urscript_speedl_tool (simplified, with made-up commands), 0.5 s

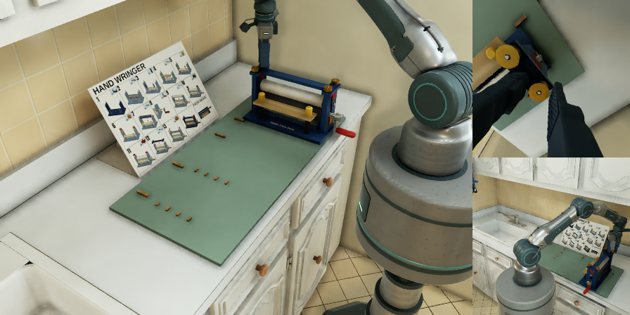R 85 654 1461, 0 100 5, -4 -5 100, 33. Base. Camera 852, -1 60 80, 100 2 0

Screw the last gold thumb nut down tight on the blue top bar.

speedl(in_tool([0.024, -0.016, -0.001, 0.00, 0.11, -2.11]), a=5)
rq_move(161)
set_base([0.000, 0.000, 0.000])
